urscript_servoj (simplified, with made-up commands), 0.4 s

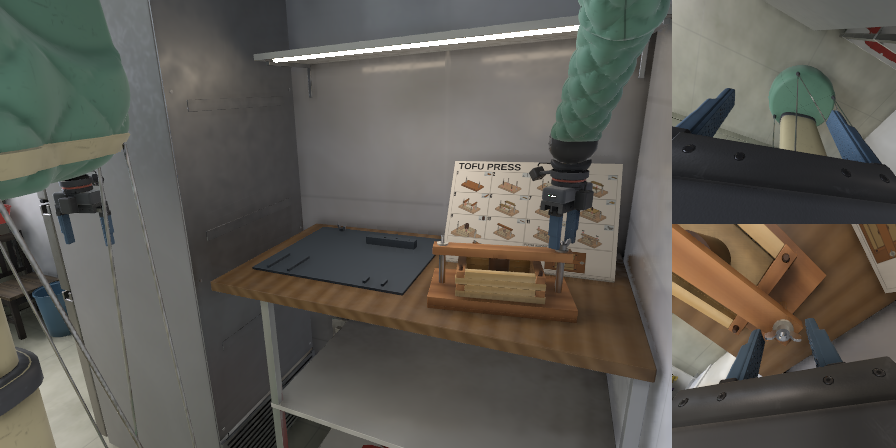R joints 42 86 -77 82 92 -54 -54, 532 -856 947, 0 0 -100, 75 -66 0, 50. L joints 24 61 -70 139 41 -86 74, 366 228 965, 0 0 -100, 0 -100 0, 110. Torso joints 945. Base. Camera -425 -631 1265, 92 27 -28, 26 -96 -5
right: servoj([0.7282, 1.5087, -1.3453, 1.4383, 1.6071, -0.9448, -0.9418])
right: rq_move(139)
left: servoj([0.4243, 1.0729, -1.2231, 2.4320, 0.7203, -1.4992, 1.2919])
left: rq_move(0)
set_torso([0.945])
set_base([0.000, 0.000, 0.0000])

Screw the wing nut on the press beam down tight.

right: servoj([0.7209, 1.5065, -1.3380, 1.4349, 1.6077, -0.9464, -1.1181])
set_base([0.000, 0.000, -0.0002])
